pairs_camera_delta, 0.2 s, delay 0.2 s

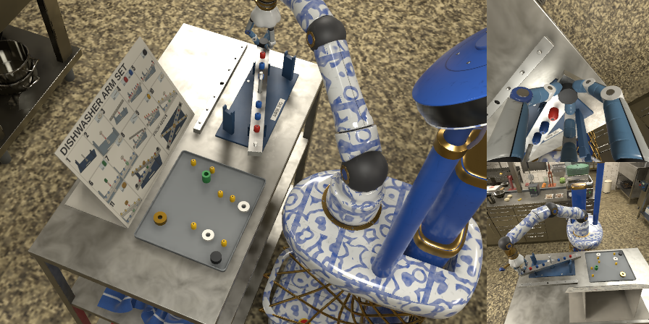R 64 -381 1817, -3 57 82, 100 9 -2, 22, tips 0 -18 145, 18 6 145, -14 13 145. Base. Camera 1360, 3 -56 -83

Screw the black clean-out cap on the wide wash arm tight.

position x=+0 y=-1 z=-1 rotation rx=-0.1 ry=+2.9 rz=+4.1 grip=-15 thumb thumb_x=+0 thumb_y=+21 thumb_z=-11 index index_x=-32 index_y=+0 index_z=-17 middle middle_x=+20 middle_y=-26 middle_z=-18 | base forward=+0 left=+0 turn_left=+0.0
